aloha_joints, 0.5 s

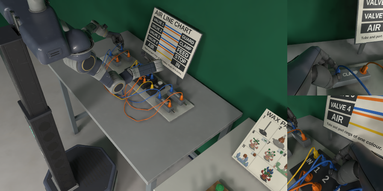R joints -12 39 14 40 43 -59 -30, 597 17 925, -23 55 -80, 90 43 3, 2, tips 16 36 124, 19 59 125, 6 45 62, -10 43 56, -22 42 51. L joints 9 46 62 41 14 -72 -47, 615 319 928, 9 -62 -78, -100 -9 -4, 2, tips 16 -36 123, 16 -59 125, 7 -45 62, -10 -43 55, -22 -42 51. Torso joints 746. Base. Camera -237 -1024 1980, 45 56 -70, 79 -61 1
[0.161, 0.811, 1.086, 0.716, 0.238, -1.252, -0.827, 0.02, 0.016, -0.036, 0.123, 0.016, -0.059, 0.125, 0.007, -0.045, 0.062, -0.010, -0.043, 0.055, -0.022, -0.042, 0.051, -0.214, 0.677, 0.248, 0.706, 0.747, -1.036, -0.530, 0.02, 0.016, 0.036, 0.124, 0.019, 0.059, 0.125, 0.006, 0.045, 0.062, -0.010, 0.043, 0.056, -0.022, 0.042, 0.051, 0.746, 0.000, 0.000, 0.000]

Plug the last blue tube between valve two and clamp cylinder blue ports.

[0.194, 0.812, 1.081, 0.644, 0.239, -1.209, -0.858, 0.00, 0.018, -0.061, 0.112, 0.021, -0.034, 0.113, 0.007, -0.045, 0.062, -0.011, -0.043, 0.055, -0.022, -0.042, 0.050, -0.209, 0.693, 0.255, 0.632, 0.765, -1.000, -0.581, 0.00, 0.019, 0.062, 0.113, 0.021, 0.032, 0.112, 0.006, 0.044, 0.063, -0.010, 0.044, 0.056, -0.021, 0.041, 0.051, 0.745, 0.000, 0.000, 0.000]
